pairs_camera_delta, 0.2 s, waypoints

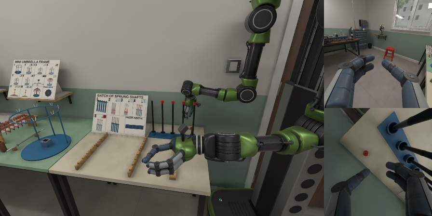R 191 59 1163, -10 92 39, -68 23 -70, 35, tips 0 -27 145, 12 26 146, -12 26 147. L -33 155 446, -87 28 -40, -48 -31 82, 16, tips 0 17 146, 12 -16 147, -12 -16 146. Base. Camera 1364, -2 -92 -40

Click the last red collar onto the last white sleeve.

R: position x=+32 y=+39 z=+32 rotation rx=+2.0 ry=+16.3 rz=+4.4 thumb thumb_x=+0 thumb_y=+0 thumb_z=+0 index index_x=+0 index_y=+0 index_z=+0 middle middle_x=+0 middle_y=+0 middle_z=+1 | L: position x=+0 y=+0 z=+0 grip=+1 thumb thumb_x=+0 thumb_y=+0 thumb_z=+0 index index_x=+0 index_y=+0 index_z=+0 middle middle_x=+0 middle_y=+1 middle_z=+0 | base forward=+0 left=+0 turn_left=+0.0
